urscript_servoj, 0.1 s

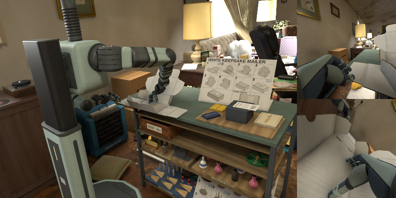R joints 84 18 56 71 16 -18 -105, 525 -17 731, 2 3 -100, 18 98 3, 81, tips 13 -14 102, 18 88 105, 2 95 103, -11 91 102. L joints 5 42 102 114 -83 30 -111, 412 206 755, 73 -32 -60, -58 -75 -31, 10, tips 13 -28 105, 17 -50 105, 3 -51 106, -11 -51 102. Torso joints 701. Base. Camera -503 -949 1283, 68 65 -35, 66 -74 -9
servoj([1.4672, 0.3118, 0.9750, 1.2371, 0.2858, -0.3169, -1.8316]) # right
rq_move(0) # right
set_thumb([0.013, -0.014, 0.102]) # right
set_index([0.018, 0.088, 0.105]) # right
set_middle([0.002, 0.095, 0.103]) # right
set_ring([-0.011, 0.091, 0.102]) # right
servoj([0.0921, 0.7360, 1.7859, 1.9893, -1.4525, 0.5267, -1.9399]) # left
rq_move(224) # left
set_thumb([0.013, -0.028, 0.105]) # left
set_index([0.017, -0.050, 0.105]) # left
set_middle([0.003, -0.051, 0.106]) # left
set_ring([-0.011, -0.051, 0.102]) # left
set_torso([0.701])
set_base([0.000, 0.000, 0.0000])

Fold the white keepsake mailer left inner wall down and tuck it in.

servoj([1.4395, 0.2985, 0.9619, 1.2022, 0.2869, -0.3305, -1.8399]) # right
rq_move(10) # right
set_thumb([0.012, -0.003, 0.105]) # right
set_index([0.018, 0.085, 0.106]) # right
set_middle([0.003, 0.087, 0.105]) # right
set_ring([-0.011, 0.090, 0.102]) # right
servoj([0.0083, 0.6765, 1.8491, 1.9283, -1.4543, 0.4390, -1.7928]) # left
set_base([0.000, 0.000, -0.0002])
